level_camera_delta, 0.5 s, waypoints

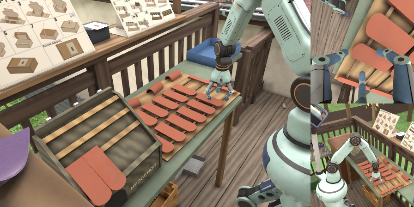R 290 660 1007, -1 100 0, -75 -1 67, 77, tips 0 -46 147, 41 23 147, -40 23 146. Base. Camera 728, -3 57 82, 100 4 0

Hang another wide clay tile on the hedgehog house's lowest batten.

R498531500500500500492t500506500i495497500m505497500 B499500500
